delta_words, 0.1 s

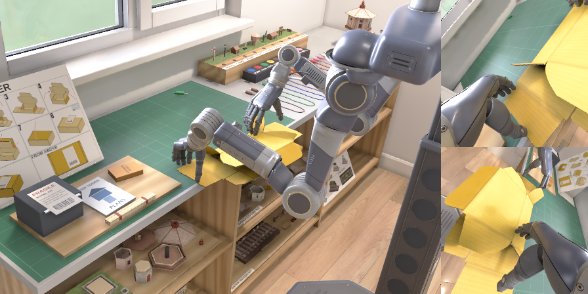R 206 763 1478, 13 99 10, -77 16 -62, 96, tips 15 -14 122, 22 107 123, 4 108 124, -13 108 121, -29 106 101. L -32 797 1234, -1 100 0, 41 0 -91, 81, tips 10 1 124, 22 -96 125, 4 -94 125, -12 -94 122, -27 -94 107. Base. Camera 1572, 3 50 86, 100 -6 0

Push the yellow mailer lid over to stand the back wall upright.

R left 1 down 9 away 1 tipaway 2 cw 1 tipright 2 close 1t500500500i497502499m501500500l500499500 L right 2 down 13 near 1 tipaway 0 close 3t505498501i498503500m500500500r500500500l500499499 B500500500
